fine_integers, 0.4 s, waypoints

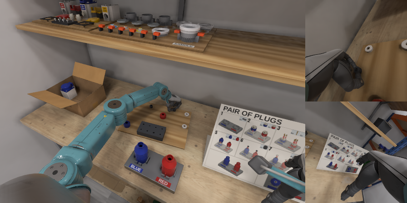R 491 -75 342, 9 11 -99, 99 6 10, 96, tips 15 -12 123, 21 106 124, 4 106 125. L 695 471 11, 0 0 -100, -100 2 0, 8, tips 18 -30 106, 18 -61 107, 7 -43 72. Base. Camera 202 -31 668, 42 64 -65, 84 -55 0
49131,-7479,34191,-21307,-22789,-2265,9600,1503,-1202,12308,2121,10562,12425,404,10632,12533,69498,47084,1120,-21946,22469,-90,755,1771,-2981,10619,1796,-6136,10745,655,-4336,7154,0,0,0

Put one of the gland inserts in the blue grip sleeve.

49127,-7482,34193,-21307,-22789,-2265,9600,1500,-1198,12308,2123,10560,12426,403,10630,12534,69452,47060,1429,-21947,22467,-91,0,1763,-3324,10512,1893,-5640,10607,657,-4340,6676,10,-15,4
